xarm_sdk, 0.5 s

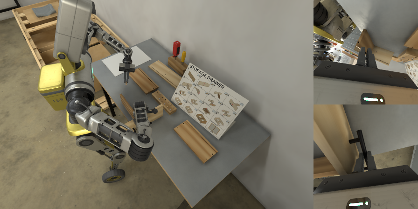R 301 -176 56, 0 0 -100, 30 -95 0, 11. L 273 190 106, -28 -81 -52, 95 -18 -23, 6. Base. Camera 239 -709 1001, 17 57 -80, 96 -28 0
right.set_servo_cartesian([301.0, -175.9, 56.4, -180.0, 0.2, 17.3])
right.set_gripper_position(84)
left.set_servo_cartesian([273.4, 190.5, 106.3, -155.8, 55.3, 99.4])
left.set_gripper_position(48)
base.move(0.0, 0.0, 0.0)

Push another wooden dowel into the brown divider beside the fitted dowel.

right.set_servo_cartesian([301.4, -176.3, 56.3, -180.1, 0.2, 17.3])
right.set_gripper_position(0)
left.set_servo_cartesian([202.9, 152.3, 73.3, -133.4, 47.3, 142.7])
left.set_gripper_position(1)
base.move(-0.1, 0.0, 0.0)
